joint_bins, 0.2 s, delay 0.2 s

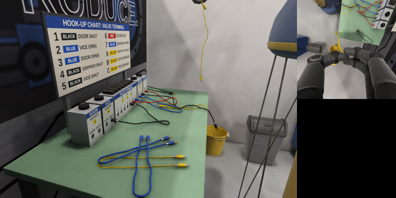R joints 35 137 -38 119 -76 35 106, 287 -759 1480, 0 -1 -100, 98 -21 0, 0, tips 0 -5 156, 15 1 158, -15 1 158. Torso joints 939. Base. Camera 673 595 1287, -3 -94 -33, -100 3 0

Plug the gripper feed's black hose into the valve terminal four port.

128 128 128 128 128 128 128 0 128 128 128 128 128 128 128 128 128 128 128 128 128
